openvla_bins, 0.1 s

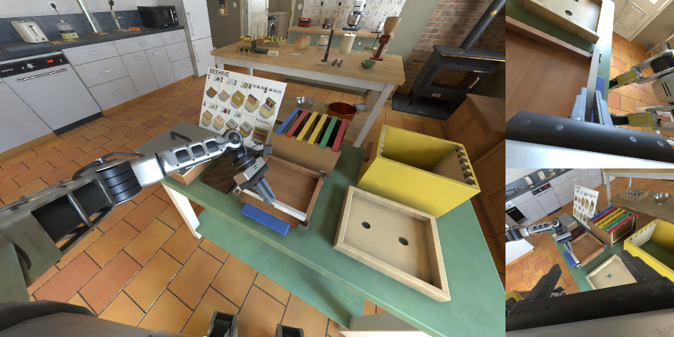R 392 4 182, -50 -16 85, 84 -35 42, 110. L 52 92 522, 56 82 12, -48 45 -76, 14. Base. Head 9 46. Camera 514, 0 -69 -72

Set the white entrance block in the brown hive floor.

128 128 128 128 128 128 255 128 128 128 128 128 128 0 128 128 128 128 128
